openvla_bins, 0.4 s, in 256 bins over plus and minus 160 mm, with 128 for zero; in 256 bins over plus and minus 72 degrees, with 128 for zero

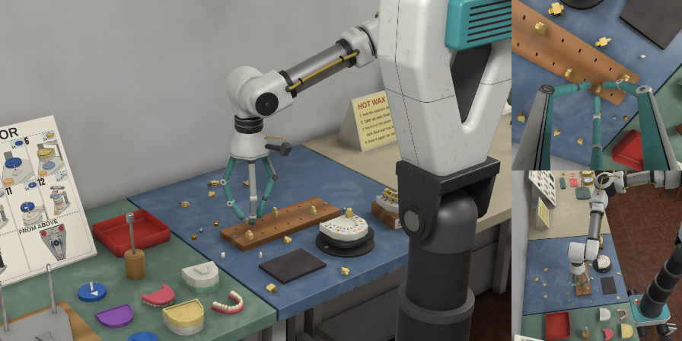R -11 98 1782, 1 91 42, -80 26 -54, 27, tips 0 -20 199, 17 10 199, -17 11 199. Base. Camera 869, -1 -91 -42

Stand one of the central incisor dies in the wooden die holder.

120 108 126 131 112 126 40 128 128 128 128 128 128 128 128 128 128 128 128
